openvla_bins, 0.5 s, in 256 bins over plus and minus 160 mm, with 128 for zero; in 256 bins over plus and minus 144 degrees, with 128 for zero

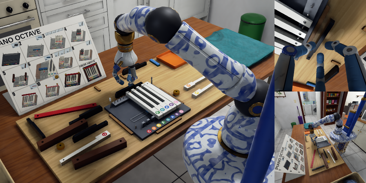R -42 -44 1232, 2 81 59, -64 -44 63, 24, tips 0 -20 147, 17 10 147, -17 10 147. Base. Camera 765, -2 -81 -59

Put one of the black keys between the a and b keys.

128 132 131 128 128 128 43 128 128 128 128 128 128 128 128 128 128 128 128
